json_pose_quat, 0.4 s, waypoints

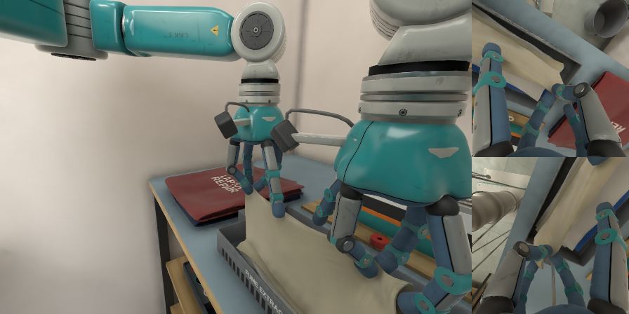R 347 65 132, 0 0 -100, 80 -61 0, 0, tips 0 -5 119, 78 0 121, 0 7 120, -32 0 123. L 420 235 137, -1 0 -100, -80 60 1, 0, tips 0 12 122, 82 0 119, 0 1 119, -36 0 123. Base. Head 39 15. Camera 150 59 272, 75 61 -26, 63 -78 0
{"right": {"position": [0.347, 0.065, 0.132], "rotation": [0.002, -0.896, -0.444, -0.001], "gripper": 0.000, "thumb": [0.000, -0.005, 0.119], "index": [0.078, 0.000, 0.121], "middle": [0.000, 0.007, 0.120], "ring": [-0.032, 0.000, 0.123]}, "left": {"position": [0.420, 0.235, 0.137], "rotation": [0.004, 0.447, -0.894, -0.002], "gripper": 0.000, "thumb": [0.000, 0.012, 0.122], "index": [0.082, 0.000, 0.119], "middle": [0.000, 0.001, 0.119], "ring": [-0.036, 0.000, 0.123]}, "base": [0.000, 0.000, 0.000], "head": [0.679, 0.261]}

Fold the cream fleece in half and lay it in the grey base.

{"right": {"position": [0.355, 0.062, 0.125], "rotation": [0.002, -0.896, -0.443, -0.001], "thumb": [0.000, 0.009, 0.108], "middle": [0.000, -0.019, 0.099]}, "left": {"position": [0.426, 0.232, 0.128], "rotation": [0.004, 0.447, -0.895, -0.001], "thumb": [0.000, -0.009, 0.108], "middle": [0.000, 0.024, 0.097], "ring": [-0.037, 0.000, 0.123]}}
